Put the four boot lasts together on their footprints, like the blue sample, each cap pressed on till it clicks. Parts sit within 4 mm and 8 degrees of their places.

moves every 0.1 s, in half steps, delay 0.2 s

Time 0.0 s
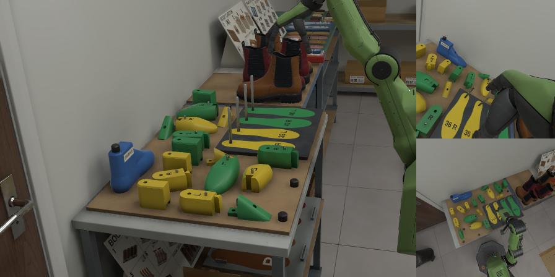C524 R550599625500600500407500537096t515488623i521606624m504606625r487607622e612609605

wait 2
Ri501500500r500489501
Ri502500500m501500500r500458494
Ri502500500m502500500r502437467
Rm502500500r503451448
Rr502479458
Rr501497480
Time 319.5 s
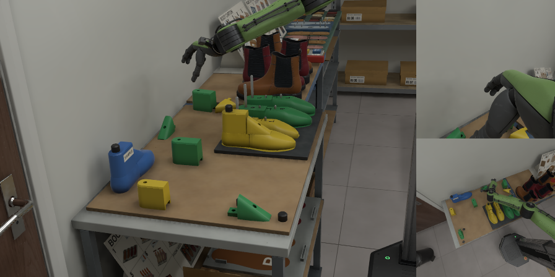C524 R473622673451585519477466591089t515495624i523599625m506599625r490540566e571568659

B539498435
R500500500 B543497428
B546497423
R500500502 B548496420
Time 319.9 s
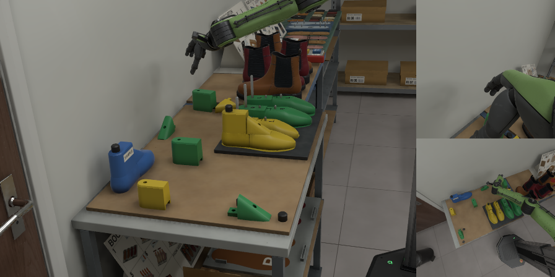C524 R475622699455585528494466594089t515495624i523599625m506599625r490540566e569568667

B550496418
B549496419
B547496422
B545496426
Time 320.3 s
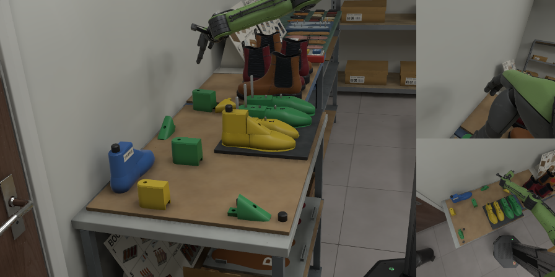C524 R484622730463585538516466593089t515495624i523599625m506599625r490540566e567568677

B541497433
R502500500 B537497442
R500500498 B531498450
B525498460
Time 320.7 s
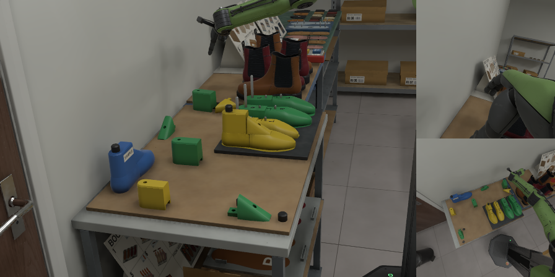C524 R497622755472585545534466587089t515495624i523599625m506599625r490540566e569568686

R502498498 B518499471
B512499482
R502498498 B505499493
R500498498
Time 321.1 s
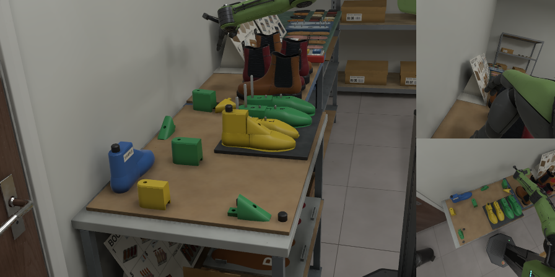C524 R504622765476585547542466584089t515495624i523599625m506599625r490540566e569568690

hold
R502498500
hold
hold
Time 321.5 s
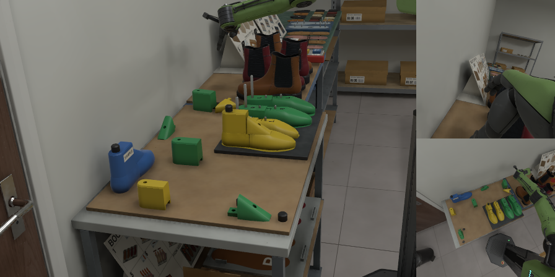C524 R504622764476585547542466584089t515495624i523599625m506599625r490540566e569568690

hold
R499498496500502500500 B500500500
R495490487496508501500
R488482472490516502500
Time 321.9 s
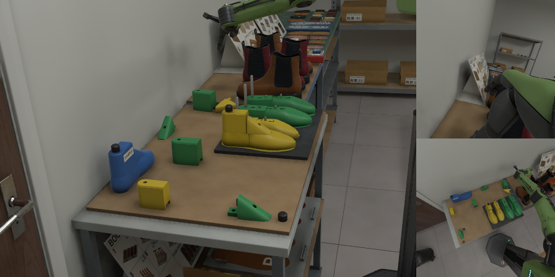C524 R505622765476585547543466584089t515495624i523599625m506599625r490540566e569568690

R481482457484522503500
R479488445478522504500
R479506435476520503500
R482528430474516501500
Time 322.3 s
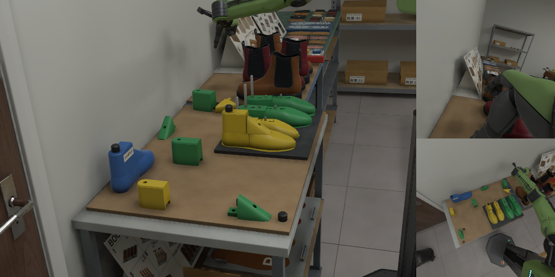C524 R501619756480589541555476580089t515495624i523599625m506599625r490540566e563566685

R485550432478510500500
R488564437482502501500e479516463
R493576442486498501500
R498578447488496502500
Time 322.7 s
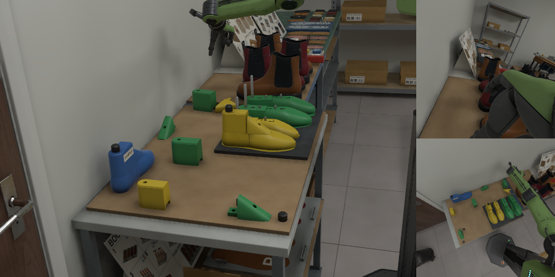C524 R498629742482595527561489579089t515495624i523599625m506599625r490540566e557569678

R505584450490494502500
R507582454492494502500
R512584455492494502500
R514580457492494502500
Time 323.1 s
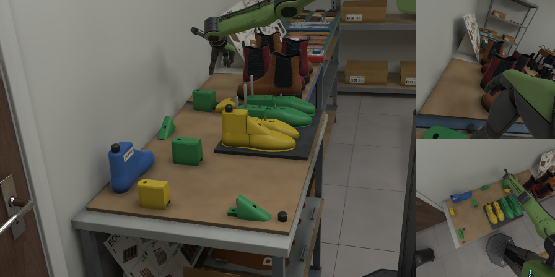C524 R498646731480596519558496581089t515495624i523599625m506599625r490540566e556574671

R514562465494496501500
R510540478496498501500
R506520489498498500500
hold
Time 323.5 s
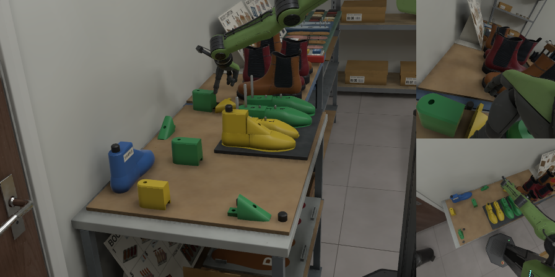C524 R501659723479597514555500583089t515495624i523599625m506599625r490540566e556578666

R500500500
hold
hold
hold
R500504500e500504500
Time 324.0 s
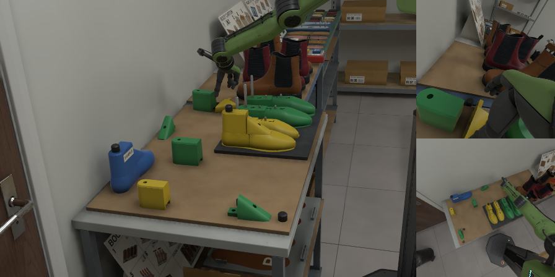C524 R501660723479597514555500584089t515495624i523599625m506599625r490540566e556579666

R500516500e500518500
R500534500e500534500
R500548500e500544498
R500556500e500548498
R498552498e500546498
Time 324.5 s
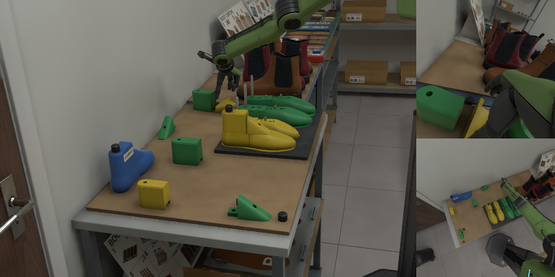C524 R501665723479597514555500584089t515495624i523599625m506599625r490540566e556585666

R498544498e500546500
R498530500e500536502
hold
Ri499493502
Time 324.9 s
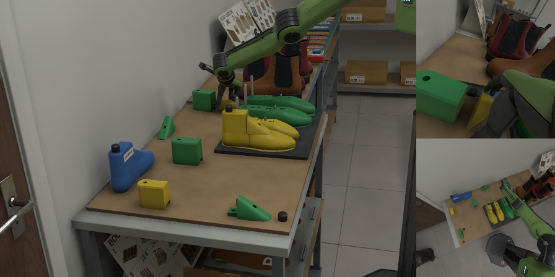C524 R501674723478597514555500583091t515495624i525604624m506599625r490540566e557594666

Ri498491503
Ri498490503
Ri497489503
Ri497488503
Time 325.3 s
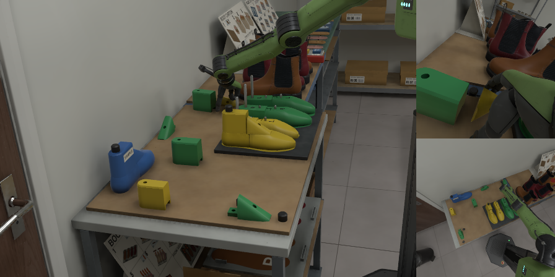C524 R501675724479597515555499583092t515495624i525605624m506599625r490540566e557595667

Ri497487503
Ri497487503
Ri497487503
Ri496487502
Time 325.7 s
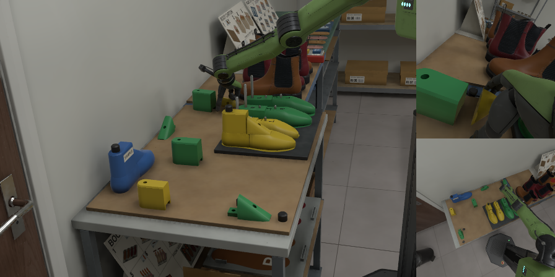C524 R502675724479597515555499583090t515495624i525602625m506599625r490540566e557595667

Ri496487502
R497504494i496487502e490488492
R497490494e490472492
R497472494e490456492
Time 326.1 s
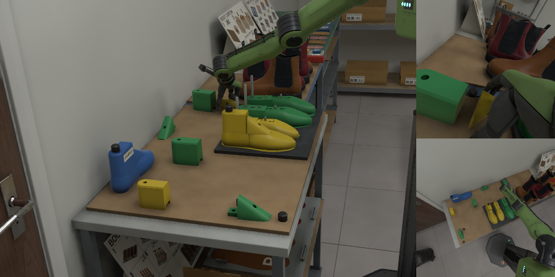C524 R502674724479596516555498583089t515495624i524600625m506599625r490540566e558595667

R497458494e493448493
R499454496i501498500e493448497
R502462498i502507499e495458497
R502478500i502510498e498476498
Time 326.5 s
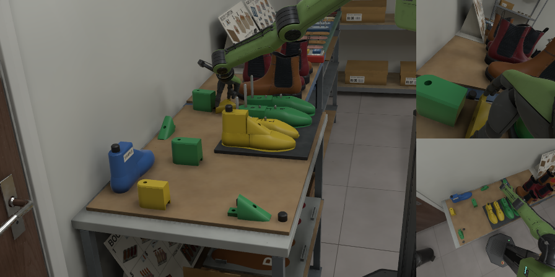C524 R501668723479597514555500584084t515495624i521588627m506599625r490540566e556585666

hold
Ri501504499
hold
hold
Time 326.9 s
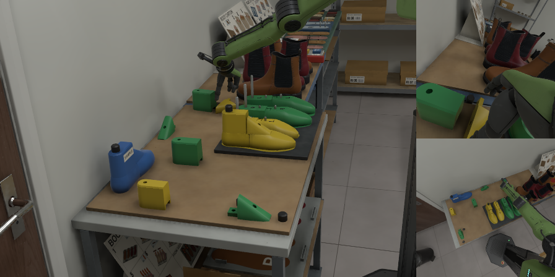C524 R501664723479597514555500584089t515495624i523598625m506599625r490540566e556582666

R483486485500496500500t500503500i500498500m500497500
R466472470500492500500t500506501
R453462456500488500500t500513502i500494501m500494501r500500498
R451454448500486500500t499501500i500499500m500498500r500500499
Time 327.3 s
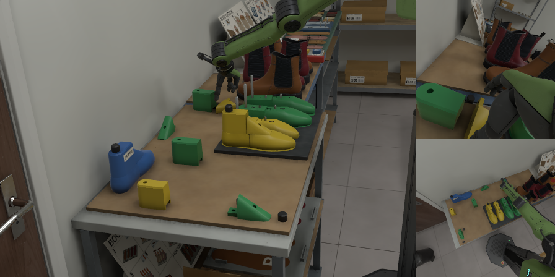C524 R499662721478597513553500585086t516497624i523597625m506598625r490540566e557583666

R454448442500486500500r500500501
R460448443500486500500m500501500r500500501
R471458455500490500500t500497500
R482470469500492500500
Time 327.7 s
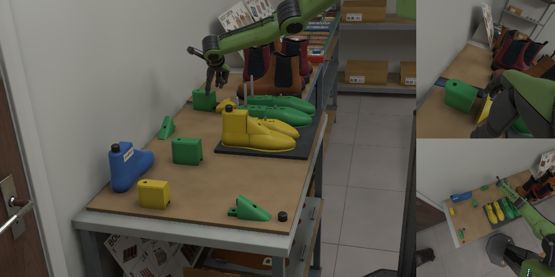C524 R489652710477597511545500589080t515500624i523595625m506595625r490540566e559585666

R491486483
hold
hold
hold
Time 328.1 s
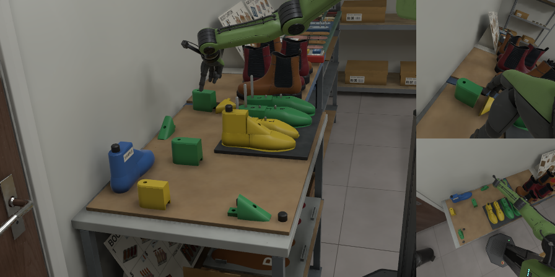C524 R486647704477597510541500591082t515498625i523596625m506595625r490540566e559585667

B500500495
B500500481
R500500502 B500500462
R503500506 B500500450
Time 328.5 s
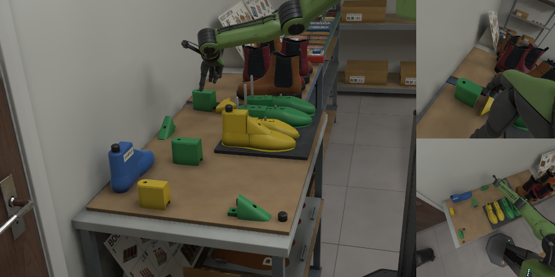C524 R488647707477597511542500591082t515498625i523596625m506595625r490540566e560585668

B500500450
B500500462
B500500481
R497498493
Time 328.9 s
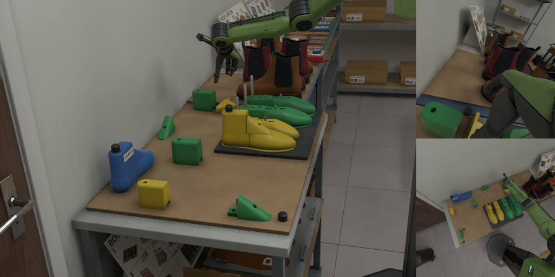C524 R504647729479597514554500584082t515498625i523596625m506595625r490540566e570585680

hold
hold
hold
hold
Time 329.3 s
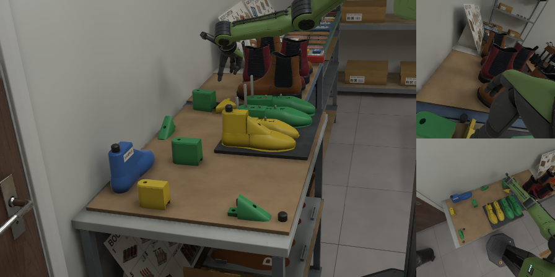C524 R504647729479597514555500584082t515498625i523596625m506595625r490540566e571585680

hold
hold
R494492489500498500500
R490484482500496500500
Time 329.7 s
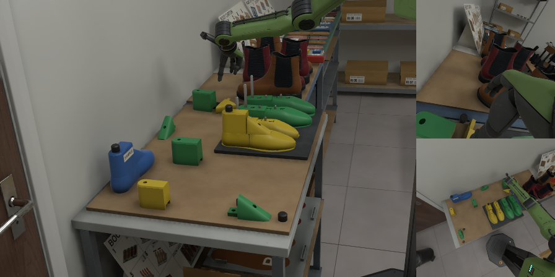C524 R505647729479597514555500584082t515498625i523596625m506595625r490540566e571585680

R490478478500496500500
R491478477500494500500
R491480477500494500500
R491482477500496500500
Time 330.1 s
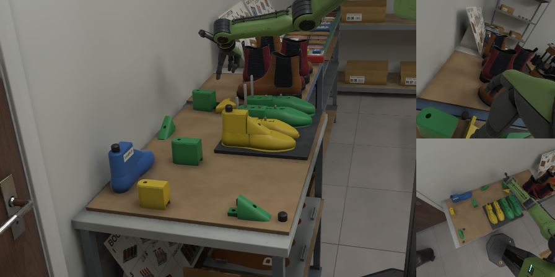C524 R503643725478597513552500585082t515498625i523596625m506595625r490540566e572586680

R493488485
hold
R500498500
hold
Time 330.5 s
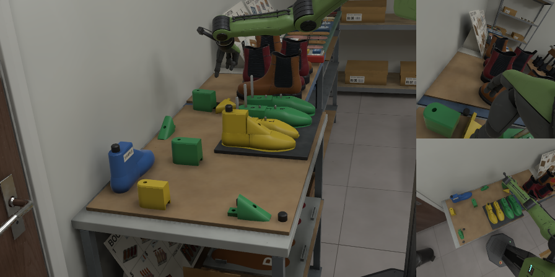C524 R501640722478597513551500586082t515498625i523596625m506595625r490540566e572586680

R500500500
R500508500e502508500
R500520500e502520500
R500532500e502534502
R500544500e502542500
R500554500e502546498
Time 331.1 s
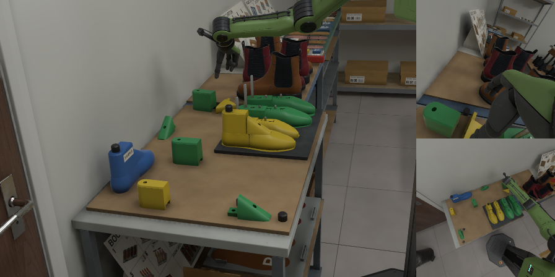C524 R502643722478597513551500586082t515498625i523596625m506595625r490540566e572590680

R500556498e502548498
R498548498e500546500
R500546498e500546500
R500546500e502546500
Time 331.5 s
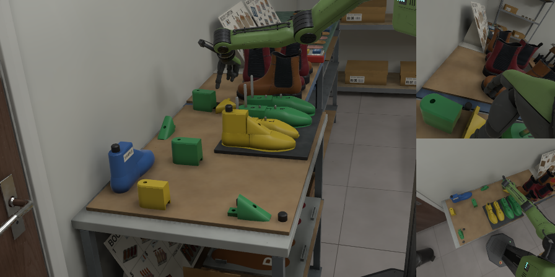C524 R502655722478597513551500586082t515498625i523596625m506595625r490540566e572600680

R500548500e502546500
R500546500e500546500
R500546498e500546500
R500546498e500546500
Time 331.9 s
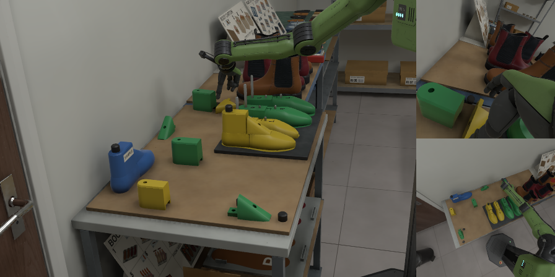C524 R502664722478597513551500586082t515498625i523596625m506595625r490540566e572610680

R498544500e500546502
R498534500e501544504
R498524498i500497501e500532502
Ri499494501
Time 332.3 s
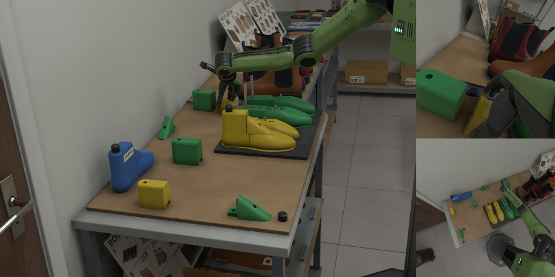C524 R502674723478597513551500586084t515498625i524599625m506595625r490540566e572619681

hold
Ri498492502
Ri498492502
Ri497491502
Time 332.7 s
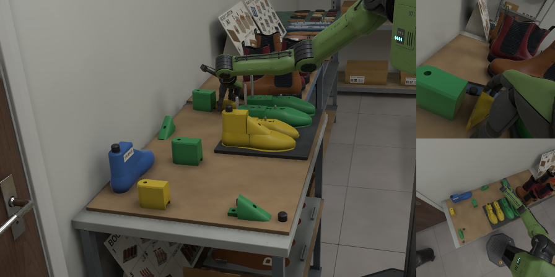C524 R502674723478596514551499586084t515498625i525599624m506595625r490540566e573621681

Ri497491501
R493514497i497491501
R493504497i497491501e495490493
R493488495i497491501e495474493
R493468495i498491501e495460495
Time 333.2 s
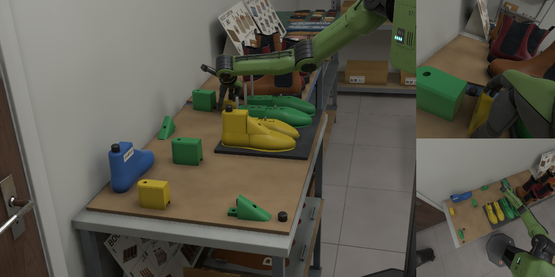C524 R502674723478596515551499586083t515498625i525597625m506595625r490540566e573621681

R497450496e496454499
R500448498i501501500e498452500
R500450500i501506500e500452500
R500456500i501507499e500454500
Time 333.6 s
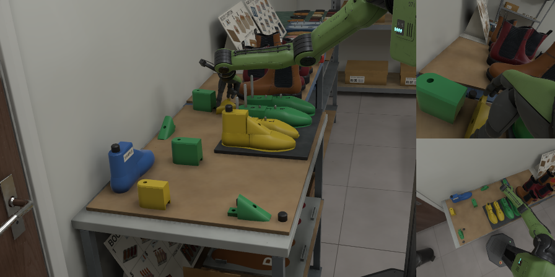C524 R502666722478597514551499586079t515498625i522588626m506595625r490540566e572612681

R500464500e500456498
R500478500e502470498
hold
hold
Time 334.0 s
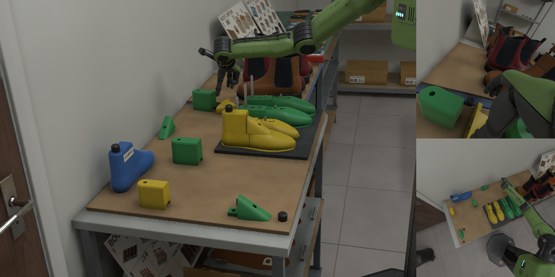C524 R501658722478597513551500586082t515498625i523595625m506595625r490540566e572603680

hold
hold
hold
B500500506
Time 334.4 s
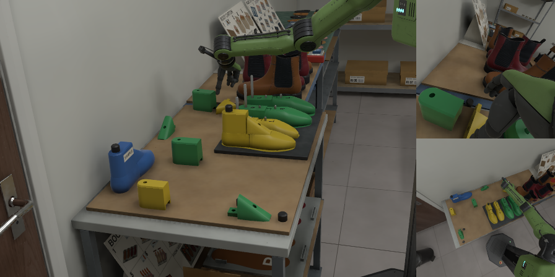C524 R501657722478597513551500586082t515498625i523595625m506595625r490540566e572603680

B500500520
R500500498500498500500 B500500536
R497500494 B500500541
B500500532
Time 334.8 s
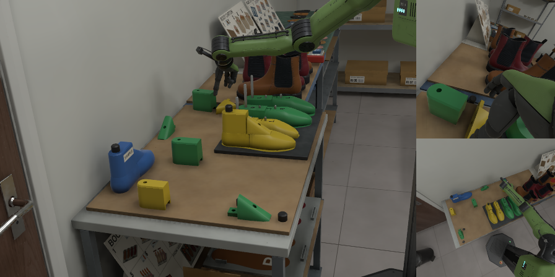C524 R496657715477597512546500589082t515498625i523595625m506595625r490540566e568603676

R502498500
R503500506
hold
R500500502
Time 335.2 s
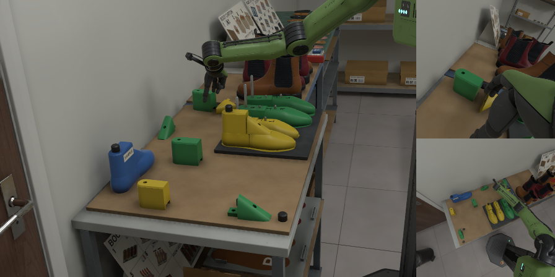C524 R489657705477597511540499592082t515498625i523595625m506595625r490540566e564603671

hold
hold
hold
hold
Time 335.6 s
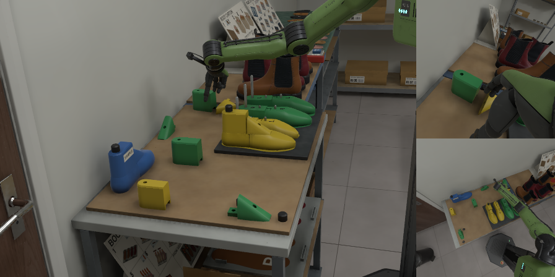C524 R489657706477597511540500591082t515498625i523595625m506595625r490540566e564603672

R505496513497506494500t500497500i501503500m500504500
R509494527496512489500
R516496540495512483500i500503500
R525504546492508481500
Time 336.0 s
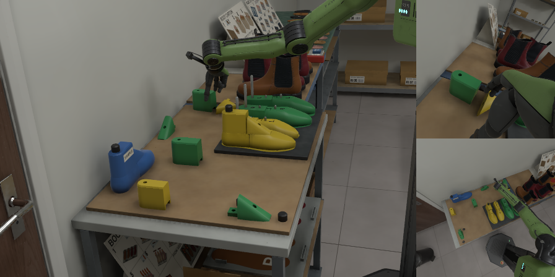C524 R490657708481598510544499590088t515495625i524598625m506598625r490540566e562601671

R530514549492504481500
R533522546491502483500
R533528543491500487500
R532530537492498491500
